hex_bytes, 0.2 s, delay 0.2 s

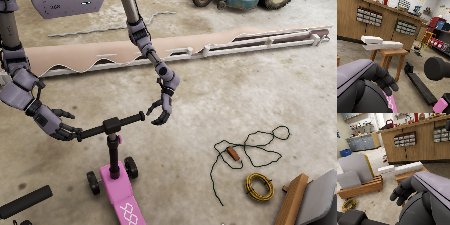R -246 784 537, 63 68 37, 51 0 -86, 58, tips 15 10 124, 24 83 126, 5 83 125, -14 84 122, -36 84 110. L 56 937 719, -67 62 -41, -52 0 86, 43, tips 15 -18 124, 23 -76 125, 5 -76 126, -13 -77 122, -34 -77 109. Base. Camera 1549, 12 77 63, 99 -15 0

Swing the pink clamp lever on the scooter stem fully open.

7F27FD80E80080080065C8008008008008008008008008008008008008008008007F28018098008008008C7800800800800800800800800800800800800800800800800800800
